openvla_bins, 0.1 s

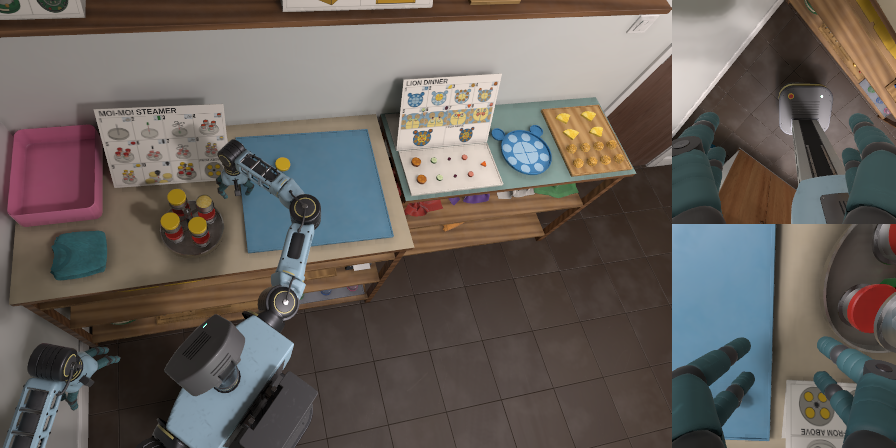R -351 -120 1653, -14 44 89, -96 16 -23, 59, tips 18 -37 130, 19 38 131, -19 37 131, -19 -37 131. L -595 371 1140, -14 43 89, 55 -72 43, 112, tips 19 66 131, 19 -66 131, -19 -66 131, -19 66 131. Base. Camera 1607, 14 -43 -89

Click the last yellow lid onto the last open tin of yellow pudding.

130 127 135 128 129 130 135 128 128 128 128 128 128 128 128 128 128 128 128 128 128 128 128 128 128 255 128 128 128 128 128 128 128 128 128 128 128 128 128 128 128
